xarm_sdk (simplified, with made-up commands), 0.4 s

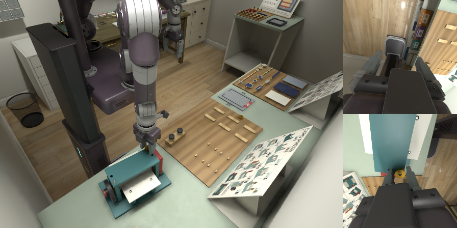R -37 -365 1006, 0 0 -100, -16 99 0, 35. L 411 -42 1148, 0 0 -100, 0 -100 0, 94. Base. Camera -350 -769 1679, 53 49 -69, 71 -70 5
right.set_servo_cartesian([-37.1, -364.7, 1005.6, -179.8, -0.1, -170.9])
right.set_gripper_position(320)
left.set_servo_cartesian([411.4, -42.0, 1147.8, -179.9, 0.0, 0.0])
left.set_gripper_position(850)
base.move(0.0, 0.0, 0.0)

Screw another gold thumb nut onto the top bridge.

right.set_servo_cartesian([-36.0, -365.5, 1009.1, -179.9, -0.1, -171.4])
right.set_gripper_position(318)
left.set_servo_cartesian([412.1, -41.8, 1147.6, -179.9, 0.0, 0.0])
base.move(0.1, 0.0, 0.0)
